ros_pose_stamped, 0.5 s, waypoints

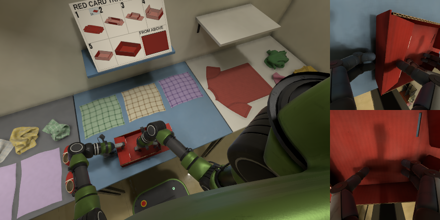R 389 -45 18, 0 -1 -100, -5 -100 1, 70, tips 0 -44 144, 12 43 145, -12 43 145. L 431 108 35, -2 -42 -91, -5 -90 42, 41, tips 0 31 129, 12 -27 130, -12 -27 130. Base. Camera 91 -27 939, 46 -21 -86, -41 -91 0
right_pose: {position: {x: 0.3886, y: -0.0445, z: 0.0180}, orientation: {x: 1.000, y: -0.025, z: 0.002, w: 0.003}}
right_gripper: {position: 0.0700}
right_thumb: {thumb_x: 0.0000, thumb_y: -0.0442, thumb_z: 0.1440}
right_index: {index_x: 0.0115, index_y: 0.0428, index_z: 0.1453}
right_middle: {middle_x: -0.0115, middle_y: 0.0430, middle_z: 0.1452}
left_pose: {position: {x: 0.4314, y: 0.1078, z: 0.0351}, orientation: {x: 0.976, y: -0.024, z: -0.005, w: 0.217}}
left_gripper: {position: 0.0407}
left_thumb: {thumb_x: 0.0000, thumb_y: 0.0310, thumb_z: 0.1286}
left_index: {index_x: 0.0115, index_y: -0.0267, index_z: 0.1300}
left_middle: {middle_x: -0.0115, middle_y: -0.0269, middle_z: 0.1297}
base: {forward: 0.0000, left: 0.0000, turn_left: 0.000}

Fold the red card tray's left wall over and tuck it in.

right_pose: {position: {x: 0.3871, y: -0.0455, z: 0.0101}, orientation: {x: 1.000, y: -0.024, z: 0.001, w: -0.001}}
right_gripper: {position: 0.0728}
right_thumb: {thumb_x: 0.0000, thumb_y: -0.0461, thumb_z: 0.1443}
right_index: {index_x: 0.0115, index_y: 0.0438, index_z: 0.1454}
right_middle: {middle_x: -0.0115, middle_y: 0.0443, middle_z: 0.1462}
left_pose: {position: {x: 0.4314, y: 0.1134, z: 0.0263}, orientation: {x: 0.990, y: -0.025, z: -0.005, w: 0.137}}
left_gripper: {position: 0.0278}
left_thumb: {thumb_x: 0.0000, thumb_y: 0.0279, thumb_z: 0.1279}
left_index: {index_x: 0.0115, index_y: -0.0269, index_z: 0.1304}
left_middle: {middle_x: -0.0115, middle_y: -0.0268, middle_z: 0.1303}
